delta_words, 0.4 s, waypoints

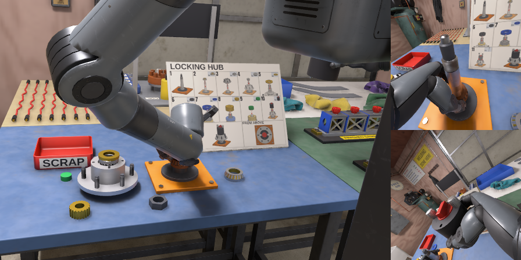R 378 159 1031, -95 26 -15, -16 0 99, 77, tips 10 1 123, 28 93 125, 6 95 124, -17 96 121. L -5 447 929, 31 88 35, 75 0 -66, 58, tips 17 -14 123, 28 -99 126, 6 -79 125, -13 -40 66. Base. Camera 505, 3 36 93, 100 -8 0

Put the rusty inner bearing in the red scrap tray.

R up 3 near 1 tipaway 0 close 14t509542496i498476500m500486499r501495500 L near 1 tipaway 0 close 27t503462489i498522501m500524492r500500496 B500500500
